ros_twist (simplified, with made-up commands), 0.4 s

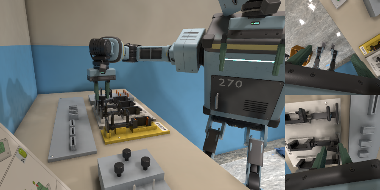R 394 -534 81, 0 0 -100, 86 -51 0, 34. L 432 -4 250, 0 0 -100, 0 -100 0, 110. Base. Camera 969 -13 300, -84 -47 -27, -49 87 2

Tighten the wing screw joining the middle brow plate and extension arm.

right_twist: {linear: {x: 0.000, y: 0.000, z: 0.002}, angular: {x: 0.00, y: 0.00, z: 2.10}}
right_gripper: {position: 0.026}
left_twist: {linear: {x: 0.000, y: 0.000, z: 0.000}, angular: {x: 0.00, y: 0.00, z: 0.00}}
left_gripper: {position: 0.110}
cmd_vel: {linear: {x: 0.000, y: 0.000}, angular: {z: 0.000}}
